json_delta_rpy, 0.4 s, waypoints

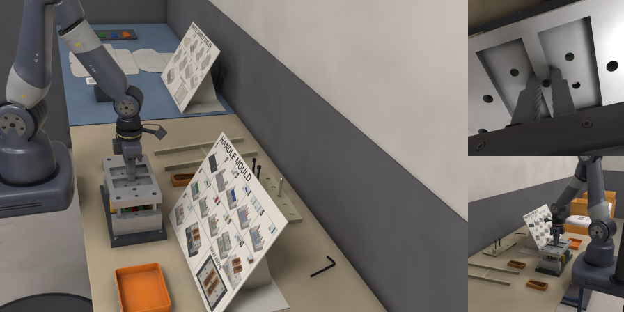R 327 -83 132, 0 0 -100, 0 -100 0, 15. Base. Camera 159 -1294 899, 32 81 -49, 94 -32 7

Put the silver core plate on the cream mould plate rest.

{"arm": {"position": {"x": 47.1, "y": 42.0, "z": 24.0}, "rotation": {"roll": -0.1, "pitch": 0.1, "yaw": 1.3}, "grip": 0.00}, "base": {"forward": 0.1, "left": 0.1, "turn_left": 0.0}}
